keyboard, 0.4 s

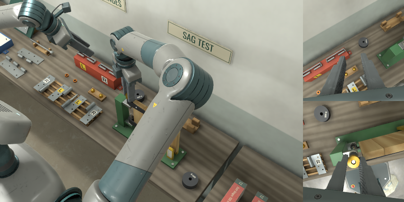R -88 974 820, 0 100 0, 48 0 -88, 25. L -241 882 962, 51 82 26, 45 0 -89, 34. Base. Camera 1196, -1 78 63, 100 1 0

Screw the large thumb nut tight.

R> z12
